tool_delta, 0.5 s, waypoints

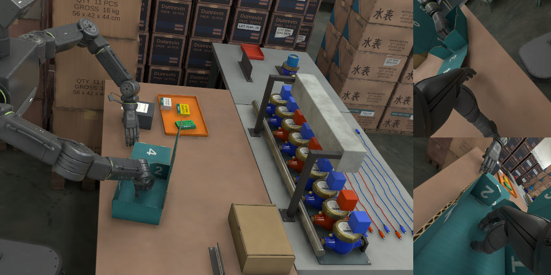R -41 1197 1371, 1 100 1, 15 -1 99, 31, tips 14 18 105, 18 61 106, 3 62 106, -10 61 103, -23 63 92. L -142 1188 1714, -8 97 21, -31 -22 93, 81, tips 12 31 89, 18 -110 90, 3 -111 91, -11 -111 88, -26 -105 71. Base. Camera 2053, 10 55 83, 98 -18 0

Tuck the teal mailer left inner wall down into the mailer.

R500499502500500500505t499494500i500500499m500498499l500501500 L429469500504497509500t500500500i500500500m500500500r500499500l500500499 B500500500
